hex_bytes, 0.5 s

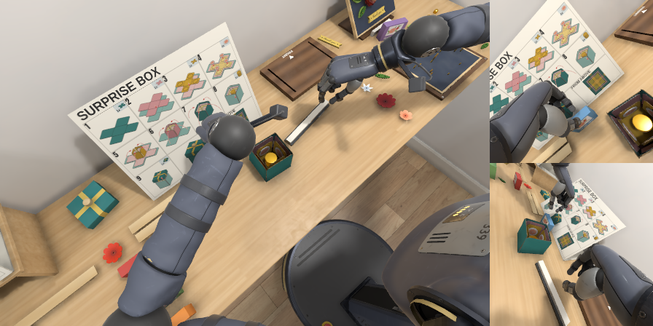R 186 510 408, -21 98 1, -98 -21 6, 4, tips 15 33 124, 16 61 125, 6 44 74, -10 40 66, -21 39 60. L -77 519 290, 0 100 0, 49 0 -87, 5, tips 16 -33 125, 15 -61 126, 6 -44 74, -10 -40 66, -22 -39 59. Base. Camera 653, -6 91 41, 100 6 0

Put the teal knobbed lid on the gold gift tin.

800800800800800800F5A800800800800800800800800800800800800800800800800800800800800800B3F7F38EF81A8156E68147ED79F915800800800800800800800800800
